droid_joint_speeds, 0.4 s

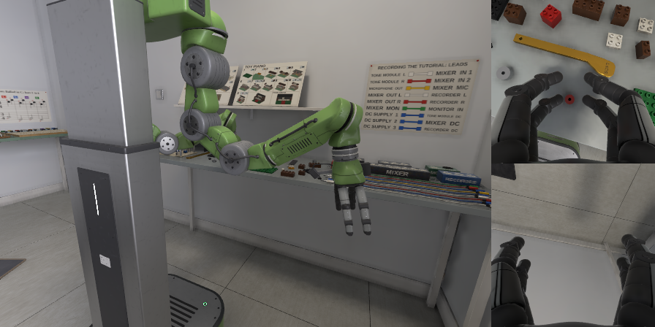R joints 92 -8 53 77 124 143 19, 64 -649 841, -1 -20 -98, 98 21 -5, 126, tips 18 -74 147, 18 74 147, -18 74 147, -18 -74 147. L joints -37 5 38 72 117 111 -81, 577 -39 841, 56 14 -82, 24 -97 0, 28, tips 18 22 147, 18 -22 147, -18 -22 147, -18 22 147. Torso joints 629. Base. Camera -535 -627 1107, 88 41 -24, 43 -90 2

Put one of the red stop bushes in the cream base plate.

[0.00, 0.00, 0.00, 0.00, 0.00, 0.00, 0.00, 0.00, 0.000, 0.000, 0.000, 0.000, 0.000, 0.000, 0.000, 0.000, 0.000, 0.000, 0.000, 0.000, 0.00, 0.00, 0.00, 0.00, 0.01, -0.01, 0.01, 0.78, 0.000, 0.000, 0.000, 0.000, 0.000, 0.000, 0.000, 0.000, 0.000, 0.000, 0.000, 0.000, 0.000, 0.000, 0.000, 0.000]
